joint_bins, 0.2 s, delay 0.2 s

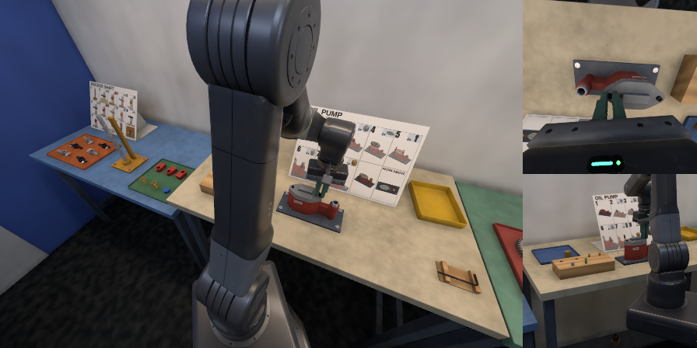R joints 46 21 102 0 57 -16, 281 -319 971, 0 0 -100, 49 87 0, 8. Torso joints 432. Camera -90 -22 1477, 70 -18 -69, -25 -97 0

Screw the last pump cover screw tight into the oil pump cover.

128 128 128 127 128 212 0 128
